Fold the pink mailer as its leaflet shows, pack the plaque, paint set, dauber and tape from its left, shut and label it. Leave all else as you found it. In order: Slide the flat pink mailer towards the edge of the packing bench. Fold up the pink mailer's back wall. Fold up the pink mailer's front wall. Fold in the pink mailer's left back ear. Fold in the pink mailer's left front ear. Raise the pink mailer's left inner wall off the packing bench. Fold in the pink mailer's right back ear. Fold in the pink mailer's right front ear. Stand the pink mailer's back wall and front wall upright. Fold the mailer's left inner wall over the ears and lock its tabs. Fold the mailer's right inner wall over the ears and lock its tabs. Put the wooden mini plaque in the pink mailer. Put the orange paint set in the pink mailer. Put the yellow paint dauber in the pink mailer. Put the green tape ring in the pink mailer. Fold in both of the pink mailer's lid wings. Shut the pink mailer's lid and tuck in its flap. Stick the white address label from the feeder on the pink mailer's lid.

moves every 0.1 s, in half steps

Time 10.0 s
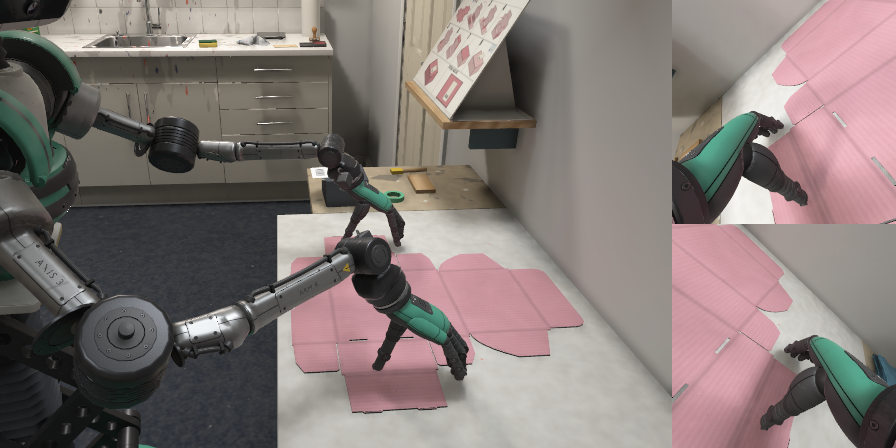C526 R532645427494600499599507509096t515488623i521606624m504606625r487607622l472604602e445595370 L522645533493600499401493491096t515512623i521394624m504394625r487393622l472396602e417594539

R497530499 L499528498
L500514500
hold
hold
R503502501
R503504501 Lm501498501
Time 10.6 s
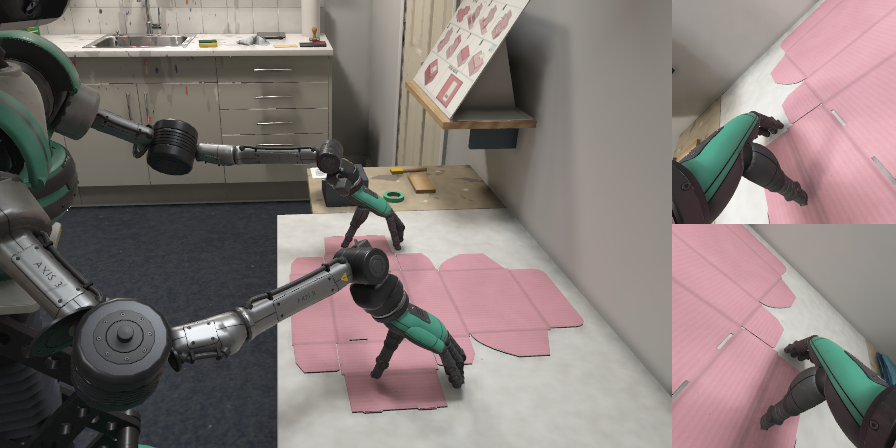C526 R531648427494600499599506509096t515488623i521606624m504606625r487607622l472604602e444596370 L522647533495600500401495491096t515512623i521394624m504395625r487393622l472396602e416595539

R501508502
R500510500
hold
Lm500498500
hold
Lm500497500
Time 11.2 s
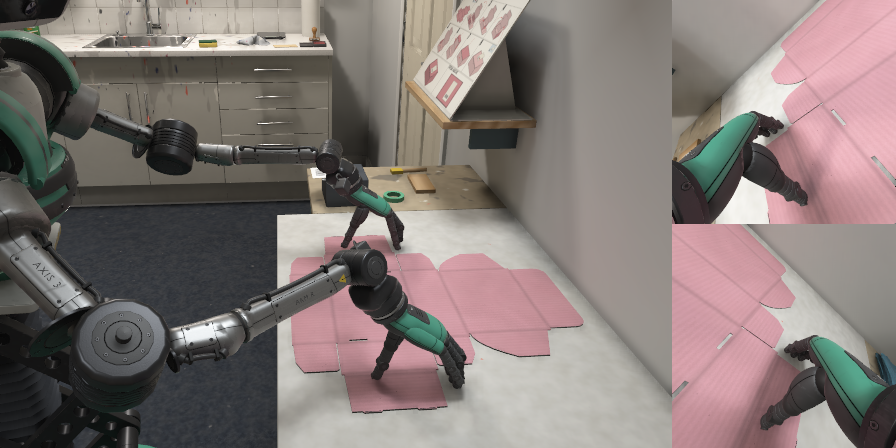C526 R532648427495600499599505509096t515488623i521606624m504606625r487607622l472604602e444596370 L522647533495600500401495491096t515512623i521394624m504394625r487393622l472396602e416596539

R486508497 L484508498
R461508495m500501501e483494471 L459508494
R438506491 L438506491
R427504489m500495502 L428504491m501505501
R424504488m500494501 L426504490m501506501
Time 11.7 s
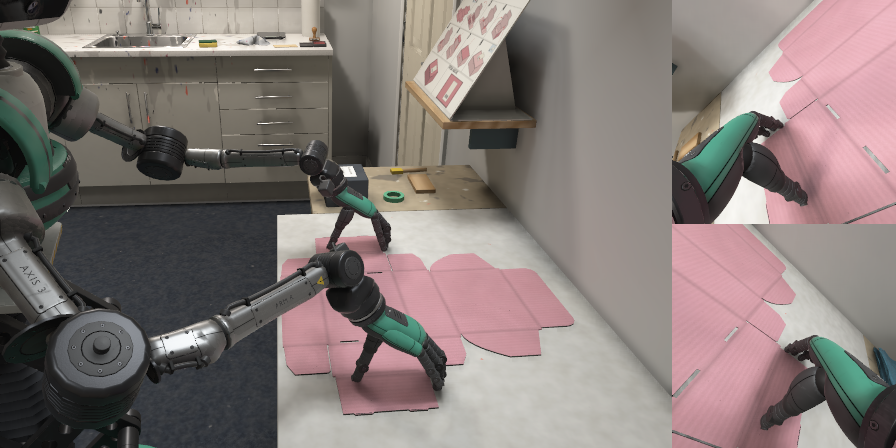C526 R522648426496600499599505509096t515488623i521607624m504611625r487607622l472604602e439595362 L512647532495600500401495491096t515512623i521393624m504388625r487393622l472396602e407602546

R427504489m500494501 L428502491m501506501e445520540
R430504489m500494501 L430502489m500505501e446514539
R430504489 L430502489i500501501m500505501
R428504491i500499500m500494501 L428500491
R427504489 L428500491
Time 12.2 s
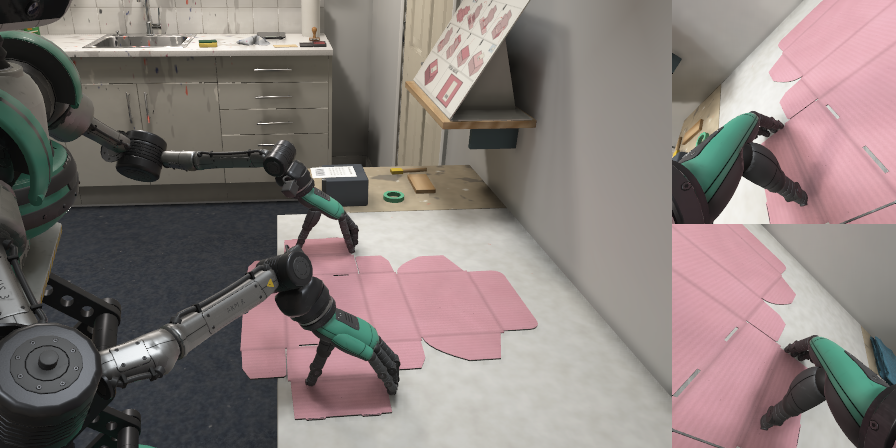C526 R504648423495600499599505509096t515488623i521606624m504607625r487607622l472604602e431592352 L495647529495600500401495491096t515512623i521395625m505394625r487393622l472396602e393606555

R434504492i500499500 L437500492499502503500m499503501
R445504494 L449502493
R467486498i500501500 L469484497
R492454498 L493450500i500498499m500501500
R507442500m500499500 L507440503m500500499
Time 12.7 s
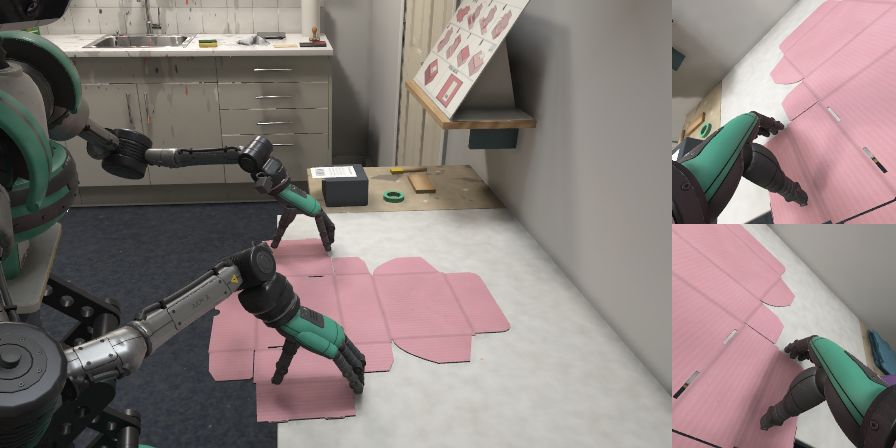C526 R494645422494600499599506509096t515488623i521607624m504603626r487607622l472604602e427587346 L484643528494600500401494491096t515512623i521396625m504396626r487393622l472396602e385606559

R504464499i500499500m500503499 L506464498m500498499
hold
Rm500503500 Lm500498500
hold
Rm500501500 Lt505497501i501494498m500499500
Lt533476502i502483493m500491499r500497499
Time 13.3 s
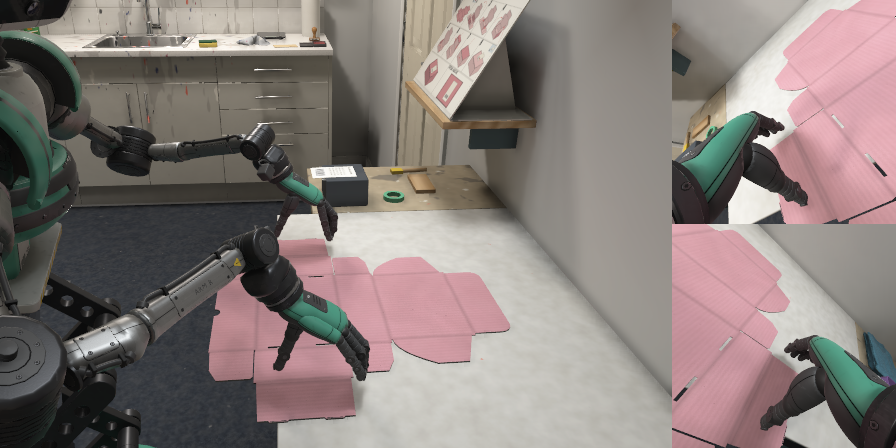C526 R494640422494600499599507509096t515488623i521605624m504606626r487607622l472604602e428586346 L485638528493600500401493492096t516512623i521397625m504394625r487393622l472396602e387605559

Lt557446489i503473486m500478494r499488496l498496497
Lt554419469i504470480m501464485r497475488l494493495
Lt517411453i504475479m501468483r496472484l491487489
Lt487433461i503483484m501478486r497480486l490484486
Li502492491m500490491r498489491l493489489
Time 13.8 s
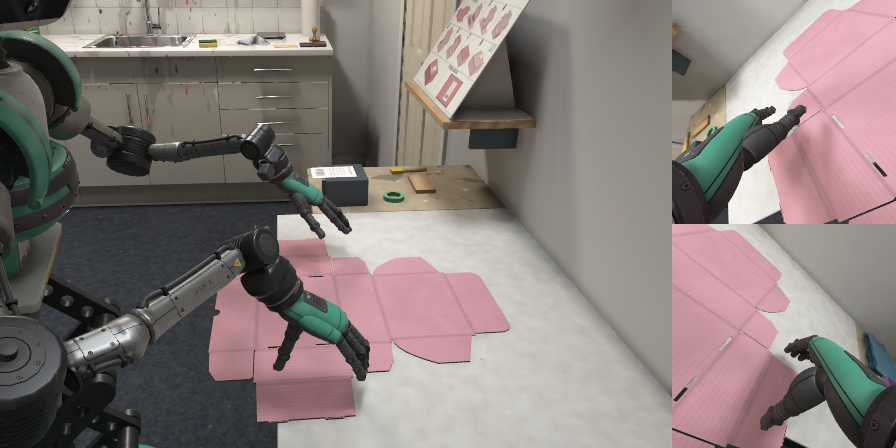C526 R494640422494600499599507509096t515488623i521605624m504607625r487607622l472604602e428586346 L485638528493600500401493492039t572411583i526361603m504353608r484363606l464386595e387605559

Lt485486491i501495494m500494494r499494493l496494493
Lt492495498i501497496m500496496r499494493l499497496
Rt505503501i500503499 Lr499496495l499495494
Rt533524502i501512495m500508499r500503499 Lt498499500i500497496
Rt557554489i503522489m500521495r499512496l498504497 Ll499496495
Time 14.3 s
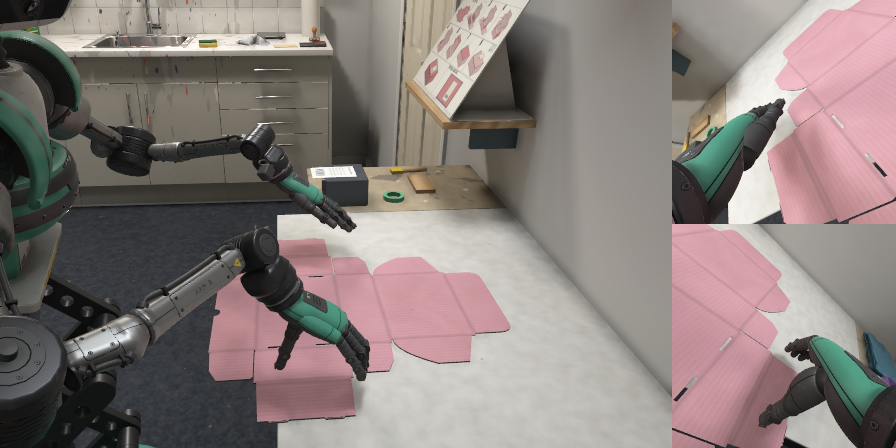C526 R494640422493600499599507509096t524493625i521609623m504608625r487607621l472604602e428586346 L485638528493600500401493492029t556397575i527358599m505347602r482355597l461379588e387605559

Rt554580469i505532477m500535486r497525488l494507495
Rt517589453i504524481m500532484r496528484l491513489
Rt488567461m501521487r497520486l490516486
Rt479537477m501513489r498511491l493511489
Rt487514491i501503496m500507493r499507493l496506493
